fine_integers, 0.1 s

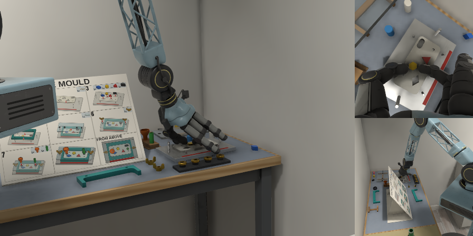R 800 -132 829, 47 -19 -86, -22 -97 9, 21, tips 0 -25 156, 30 112 168, 0 20 160, -30 112 168. Camera -428 -617 1198, 90 39 -21, 39 -92 -5
80007,-13169,82899,28857,-2889,7587,2126,0,-2454,15640,3034,11183,16766,0,2002,15999,-3034,11176,16771

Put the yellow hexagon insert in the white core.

80046,-13069,82648,28826,-2856,7567,2489,0,-2824,15960,3034,11209,16788,0,2016,15991,-3034,11201,16795
